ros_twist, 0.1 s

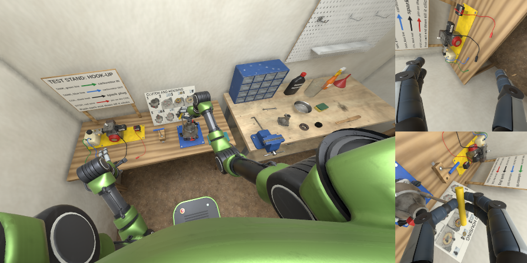R 667 -21 1141, 37 71 -60, 27 53 80, 7, tips 0 -13 144, 12 11 146, -12 12 146. L 425 385 1148, 69 33 -65, -58 -28 -76, 126, tips 0 75 145, 12 -74 147, -12 -74 147. Base. Head -12 58. Camera 101 -14 1834, 52 -11 -85, -21 -98 0

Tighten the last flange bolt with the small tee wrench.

right_twist: {linear: {x: 0.014, y: 0.020, z: -0.001}, angular: {x: 0.00, y: -0.01, z: -1.69}}
right_gripper: {position: 0.000}
right_thumb: {thumb_x: 0.000, thumb_y: 0.000, thumb_z: 0.000}
right_index: {index_x: 0.000, index_y: 0.000, index_z: 0.000}
right_middle: {middle_x: 0.000, middle_y: 0.000, middle_z: 0.000}
left_twist: {linear: {x: 0.000, y: 0.003, z: -0.001}, angular: {x: 0.00, y: 0.00, z: 0.00}}
left_gripper: {position: 0.126}
left_thumb: {thumb_x: 0.000, thumb_y: 0.000, thumb_z: 0.000}
left_index: {index_x: 0.000, index_y: 0.000, index_z: 0.000}
left_middle: {middle_x: 0.000, middle_y: 0.000, middle_z: 0.000}
cmd_vel: {linear: {x: 0.000, y: 0.000}, angular: {z: 0.00}}
head: {pan: 0.00, tilt: 0.00}
